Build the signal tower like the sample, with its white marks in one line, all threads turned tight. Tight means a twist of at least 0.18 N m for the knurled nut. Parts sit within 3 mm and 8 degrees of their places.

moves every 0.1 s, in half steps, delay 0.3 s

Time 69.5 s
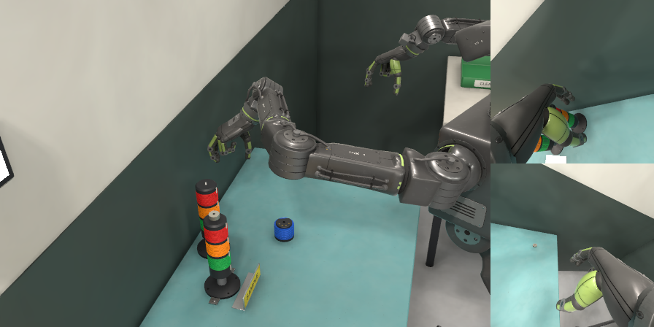C532 R600670625485598486432500573082t515498624i524595626m507596625r490540566l478539560e699638624 L483689566500600501600500498070t515496624i524410625m506410625r490460566l478460559e518642488

L546546578502526501500
L547546576502526501500e519524561
L547548576500526500500e524520560
L545550575500526500500
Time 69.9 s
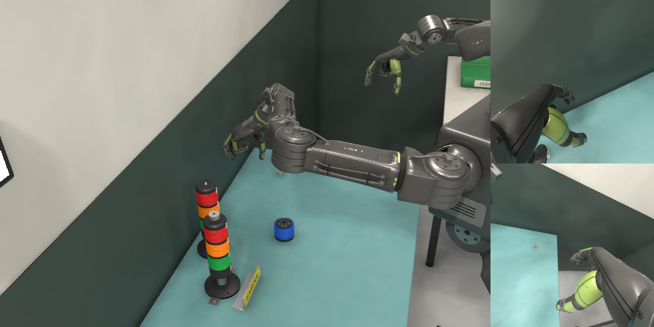C532 R600670625485598486432500573082t515498624i524595626m507596625r490540566l478539560e699637624 L493700584500600500597500477070t515496624i524410625m506410625r490460566l478460559e520647500

L544552574500526500500
L544554574502526501500
L543556571502524501500
L542556568500524500500
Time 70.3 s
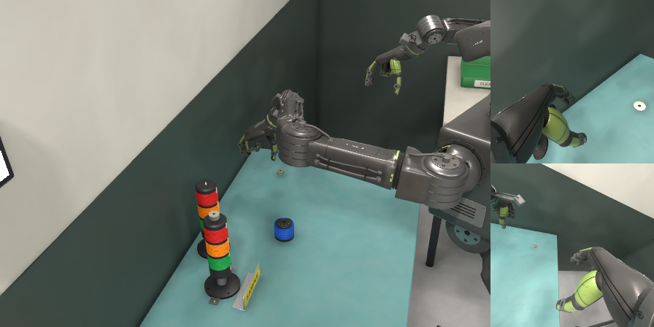C532 R600670625485598486432500573082t515498624i524595626m507596625r490540566l478539560e699638624 L503711601500600500591500459070t515496624i524410625m506410625r490460566l478460559e525652513

L540554565500524500500
L536550560502520501500
L527536545502514501500
L516522527502510501500
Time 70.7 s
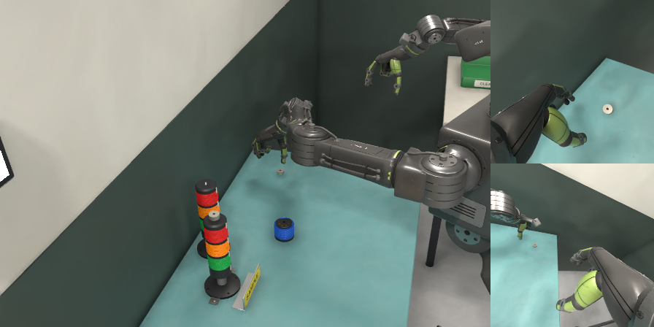C532 R600670625484598486432500573082t515498624i524595626m507596625r490540566l478539560e699638624 L512723618500600499581499442070t515496624i524410625m506410625r490460566l478460559e533661527

L505510510
hold
L500496496
hold
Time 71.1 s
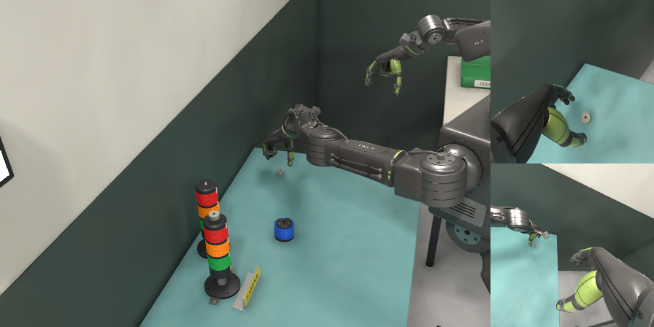C532 R600670625484598486432500573082t515498624i524595626m507596625r490540566l478539560e699638624 L519732628500600499574500433070t515496624i524410625m506410625r490460566l478460559e543668536

hold
hold
hold
L499498494e502494504
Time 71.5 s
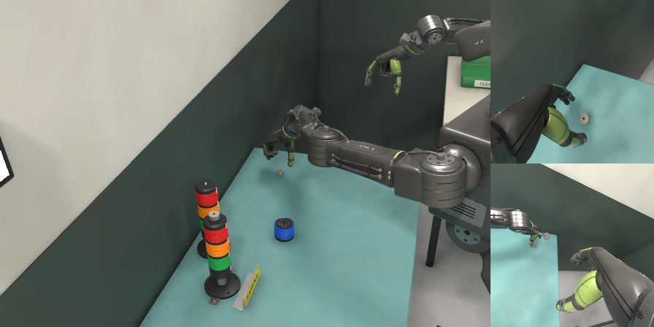C532 R600670625484598486432500573082t515498624i524595626m507596625r490540566l478539560e699638624 L519732629500600500574500432070t515496624i524410625m506410625r490460566l478460559e543668536

hold
hold
hold
L498504496t500488500i500512500m501512500
L496512495
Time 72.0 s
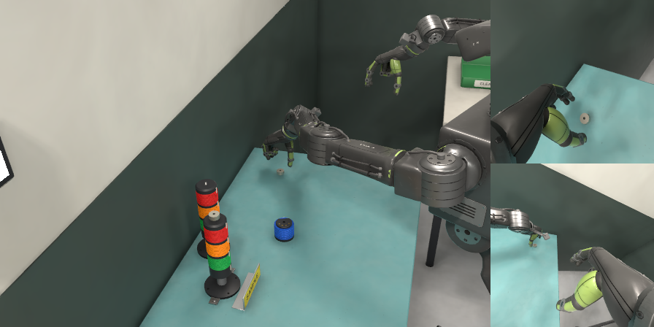C532 R600670625484598486432500573082t515498624i524595626m507596625r490540566l478539560e699637624 L518732629499600500574500432070t515496624i524410625m506410625r490460566l478460559e543667536

L496522495501502498500t500489500i500511500m500512500
L495530497t500491500i500505500
L498530499t500498500i500505500m500505500
L503528499t500498500i500504500m500504500
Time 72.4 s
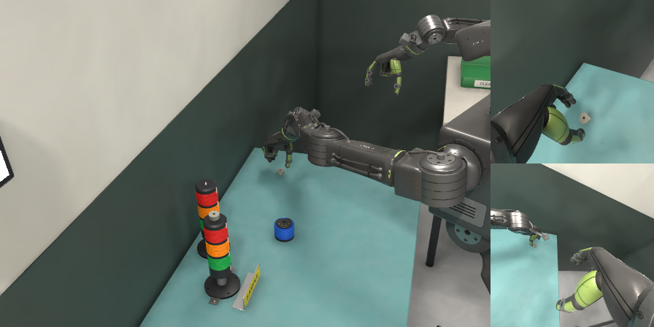C532 R600670625484598486432500573082t515498624i524595626m507596625r490540566l478539560e699638624 L518735628500600500573500432050t515486625i524421625m507421625r490460566l478460559e543668536

L503522499t500499500i500502500m500502500
L503516499t500489498i500505499m500505499r500500498l501500499
L501512498t500496499i500502499m500502499r500500499l501501500
L499510497t499500500i501500500m500499500r499500500
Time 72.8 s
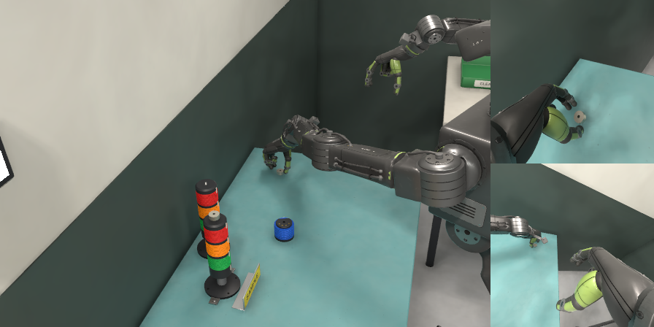C532 R600670625484598486432500573082t515498624i524595626m507596625r490540566l478539560e699638624 L518741629500600500573500432040t515482625i524426625m506427625r490460566l478460559e546673537

L500506496t500504501i500498501m500498501r500500501l500500501
Ll500500501
hold
Lt500502500
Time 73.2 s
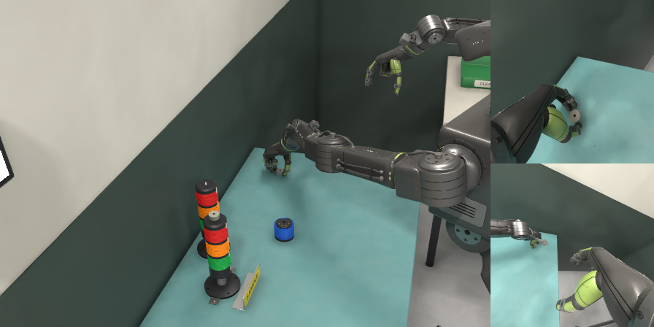C532 R600670625484598486432500573082t515498624i524595626m507596625r490540566l478539560e699638624 L518744629500600500573500432034t515477624i524428625m506428625r490460565l479461559e548675538

Lt500495500i500506500m500506500
hold
Lt500493500i500506500
Li500507500m500506500
Lt500495500
Lt500495500
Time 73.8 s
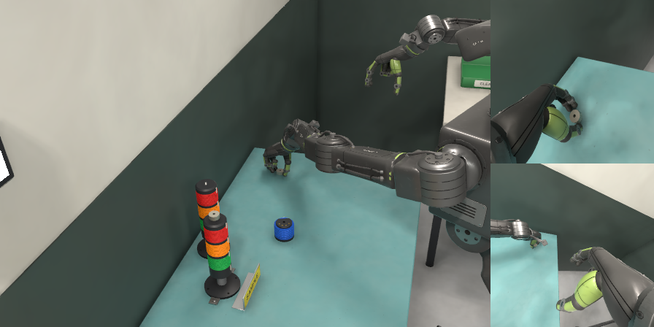C532 R600670625484598486432500573082t515498624i524595626m507596625r490540566l478539560e699638624 L518744629500600501573500432030t515476624i524431626m506431626r490460566l479461560e548675538

Lt500495499i499504499m500502499
Lt501486496i499508497m500506497r500500497l500500498
L500498496t502480493i498511496m500508496l501500497
L500484496t502484495i499509497m500506497
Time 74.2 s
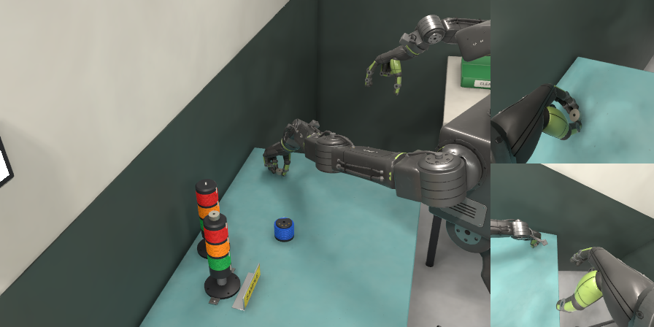C532 R600670625484598486432500573082t515498624i524595626m507596625r490540566l478539560e699638624 L518744629500600501573500432021t515473625i524436626m506437626r490460566l479461560e548675538

L500466496i498511497m499507498r500500497l501499497
L498440492500496500500r500500497
L493420484500492500500l500500498
L486412470500482500500t502486496i498510497m500506498r500500497l500500498
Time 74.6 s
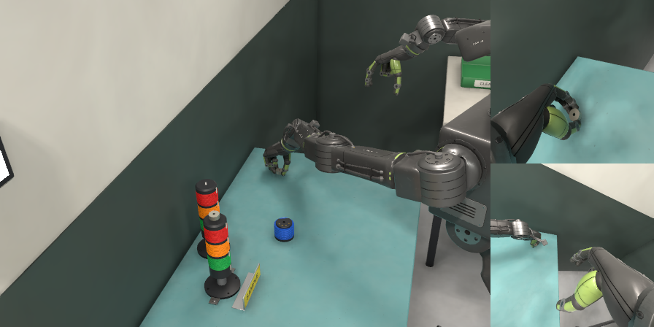C532 R600670625484598486432500573082t515498624i524595626m507596625r490540566l478539560e699638624 L518744629500600500573500432018t515470624i524436626m506438625r490460563l479461557e548675538

L480412457500472500500t502487496i499509497m501504498l500500498
L474414451500466500500t502488497i499508498r500499497l500499498
L472416450500464500500t502489498m500503499l500499498
L473416448500464500500t502490498e481446477
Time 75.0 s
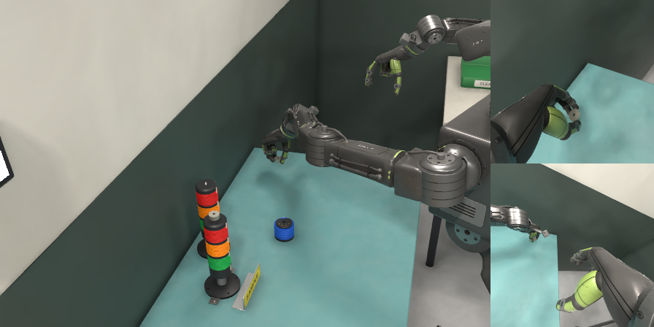C532 R600670625484598486432500573082t515498624i524595626m507596625r490540566l478539560e699638624 L516729626500600500578500437018t515471624i524437626m505439625r490460560l479461555e541666534

L474416446498464499500i498507498r499499498
L472418447498464499500t502491498m500503499l500499499
L472422447501464498500t502493498i499506498m500502499r499499499
L473430448501464498500t501494499i499505499m500501500r500499500
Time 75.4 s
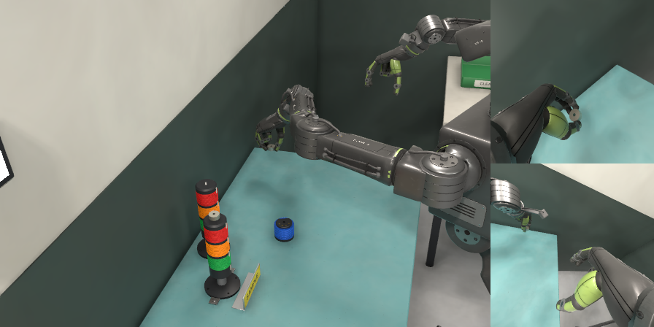C532 R600670625484598486432500573082t515498624i524595626m507596625r490540566l478539560e699638624 L510711616500600501591501459018t515471624i524437626m506438625r491459558l479459552e534655527

L472440447498464499500t501494499r500500502l500500501
L473452448498464499500l501501502
L473464448500464500500r500500502
L472474450500464500500t501495499i499504499m500501500r500500502l501501502
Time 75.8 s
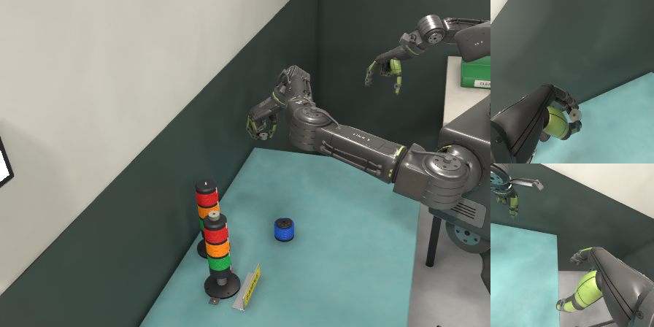C532 R600670625484598486432500573082t515498624i524595626m507596625r490540566l478539560e699638624 L504694605500600501599500486019t515472625i524437626m506438625r490458556l478458551e531646523

L473482448498466499500t501496499m500500499e496486491
L474486451500466500500t501497499r500501502l500501502
L476486455499470502500r500501502l500501502
L483490466498478499500t501496499i500504499r500501503
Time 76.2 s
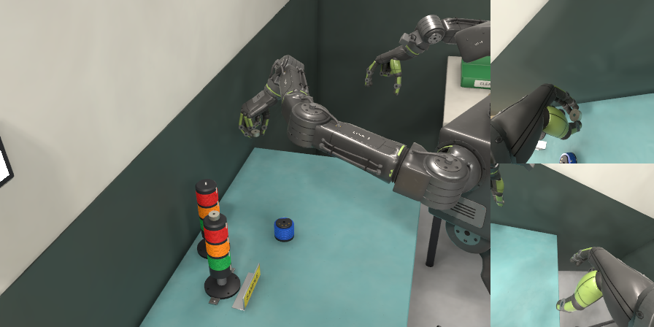C532 R600670625484598486432500573082t515498624i524595626m507596625r490540566l478539560e699638624 L498686594500600501599500513019t515472625i524437626m506438626r490458559l479459553e530643520

L489492477500484500500t501492498i500506498m500502500r500500501
L494496487t501489497m500503499r500499498l500499498
Lt501490498i499506498r500500497l501499498
Lt501492498m500502499r500500497l501499498
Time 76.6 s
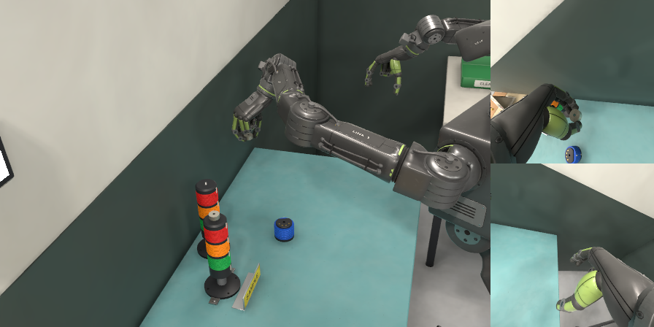C532 R600670625484598486432500573082t515498624i524595626m507596625r490540566l478539560e699638624 L493684586501600500594499534020t515472625i524437626m506438625r490459561l478461556e529641517

Lr500499498l500499498
hold
Lm500502500r500499498
Lt501491498 B500502505
